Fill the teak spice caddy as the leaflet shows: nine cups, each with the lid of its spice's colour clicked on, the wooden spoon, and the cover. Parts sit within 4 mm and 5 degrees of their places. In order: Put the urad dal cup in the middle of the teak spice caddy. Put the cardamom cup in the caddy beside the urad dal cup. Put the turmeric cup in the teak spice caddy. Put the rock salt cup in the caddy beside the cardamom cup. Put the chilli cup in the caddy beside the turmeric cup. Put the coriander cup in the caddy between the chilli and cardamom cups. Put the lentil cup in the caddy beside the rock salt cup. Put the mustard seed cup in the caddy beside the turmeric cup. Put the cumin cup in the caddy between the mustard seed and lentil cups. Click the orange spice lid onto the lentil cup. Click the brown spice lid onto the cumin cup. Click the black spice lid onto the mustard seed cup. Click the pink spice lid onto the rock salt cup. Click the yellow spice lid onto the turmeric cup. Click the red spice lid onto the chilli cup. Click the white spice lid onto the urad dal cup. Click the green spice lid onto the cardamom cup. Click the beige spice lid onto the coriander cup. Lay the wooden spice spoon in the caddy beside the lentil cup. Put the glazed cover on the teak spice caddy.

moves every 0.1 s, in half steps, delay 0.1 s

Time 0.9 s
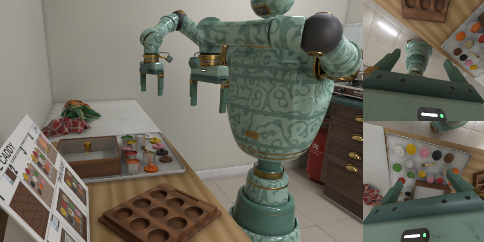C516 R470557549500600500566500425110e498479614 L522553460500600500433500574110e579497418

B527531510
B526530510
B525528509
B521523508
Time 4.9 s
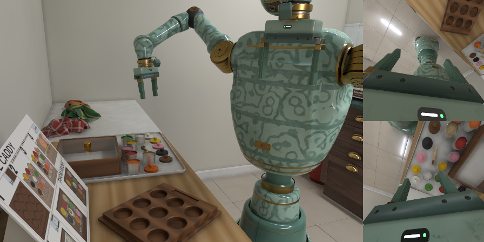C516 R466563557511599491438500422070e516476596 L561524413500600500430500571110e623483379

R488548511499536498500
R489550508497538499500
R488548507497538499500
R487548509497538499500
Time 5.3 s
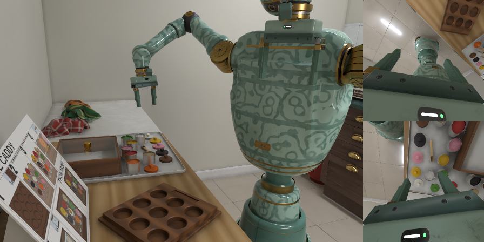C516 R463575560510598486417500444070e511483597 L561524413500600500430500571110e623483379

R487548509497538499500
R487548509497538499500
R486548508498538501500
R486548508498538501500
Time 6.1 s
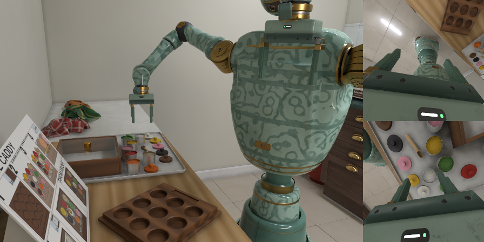C516 R457594563502597478400501493070e505492598 L561524413500600500430500571110e623483379

R487542509498534501500
R490536507498528501500
R492528506498520501500
R496524505498512501500
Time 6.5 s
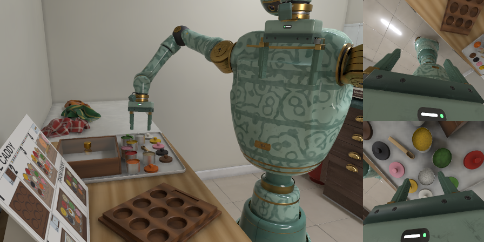C516 R454604565496597476401500517070e501498598 L561524413500600500430500571110e623483379

R497514504
hold
hold
hold
hold
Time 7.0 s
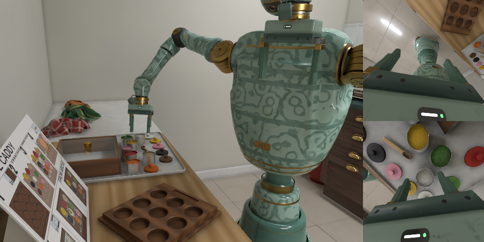C516 R454606565495597476402500519070e501499598 L561524413500600500430500571110e623483379

R499510503
R498522505
R498530505
R499532503500502500500
R500526500
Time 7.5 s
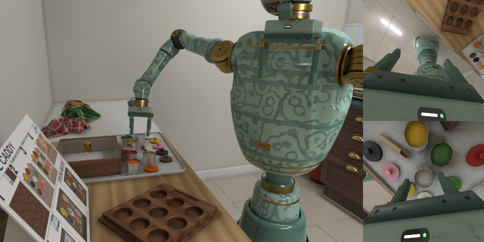C516 R453610566495597476402500519070e499502597 L561524413500600500430500571110e623483379

R503520501
R501512502
R500506500
R500502500
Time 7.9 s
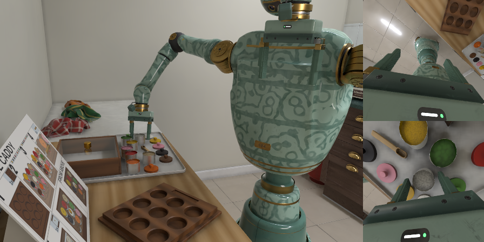C516 R454614566495597476402500520070e498504596 L561524413500600500430500571110e623483379

hold
R502500499500500500460
R500500500500500500460
R500498500500500500460
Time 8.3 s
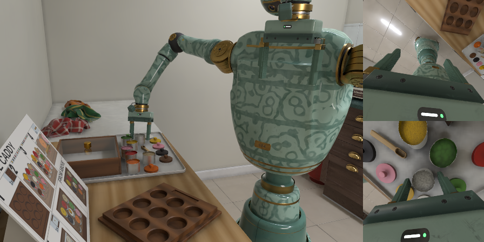C516 R454614566495597476402500520052e497505596 L561524413500600500430500571110e623483379

R500498500500500500490
R500496500500500500490
R501480502500500500490
R502458499500498500500
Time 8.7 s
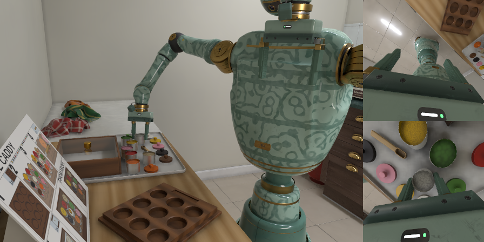C516 R453613566495597476402500520049e498504597 L561524413500600500430500571110e623483379

R503434494500494500500e530464514
R505422484500488500500
R510430454500482500500
R518448423500478500500
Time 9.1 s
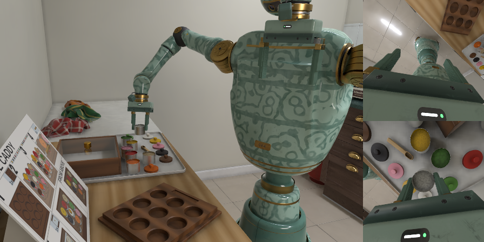C516 R455599562497597476401500512049e503496598 L561524414500600500430500571110e623483379

R521470400500476500500
R524486392498474501500
R523498390497474499500
R524498392497476499500
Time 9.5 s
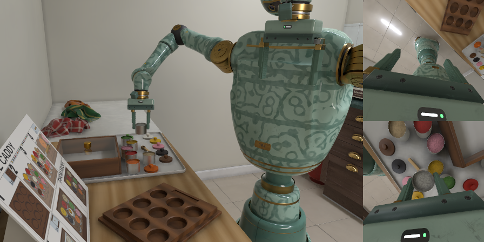C516 R459595543501597476400500496049e500496596 L561524413500600500430500571110e623483379

R524498392500476500500
R526498391498476501500
R524498392498476501500
R524498392498476501500
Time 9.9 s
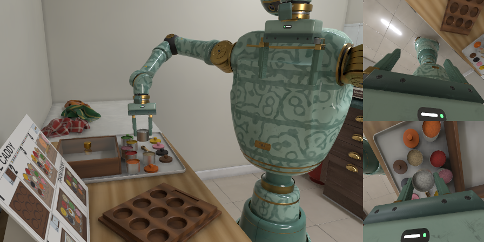C516 R464595521505597476402500479049e491507591 L561524413500600500430500571110e623483379

R523498390498476501500
R523498390498474501500
R523498390500474500500
R526500391500476500500
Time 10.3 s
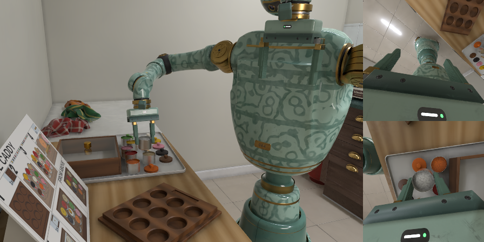C516 R469595495510597477409500459049e481534577 L561524413500600500430500571110e623483379

R526500391500476500500
R524498392499476503500
R524496392499474503500
R527498393498474501500
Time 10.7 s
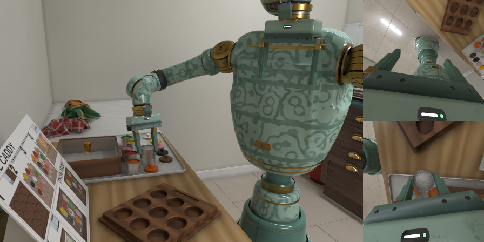C516 R474595472514597480418500443049e476546555 L561524413500600500430500571110e623483379

R525498394500476500500
R525498394500476500500
R524498392498476501500
R525500394498476501500
